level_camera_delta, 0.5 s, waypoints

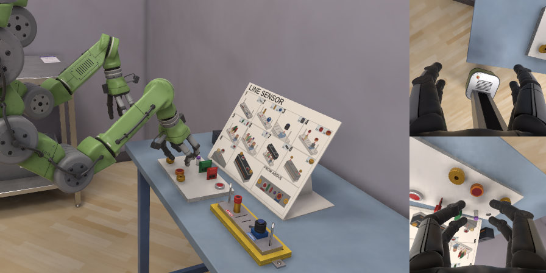R -37 526 1127, 27 89 37, -81 0 58, 43, tips 18 -30 147, 18 30 146, -18 29 146, -18 -29 146. L -261 492 1346, 21 98 -3, 57 -15 -81, 126, tips 18 74 147, 18 -74 147, -18 -74 147, -18 74 147. Base. Camera 598, 2 38 93, 100 -6 0

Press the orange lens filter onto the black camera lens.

R500531499t500500500i500500500m500500500r500500500 L500500499500500500500 B500500500
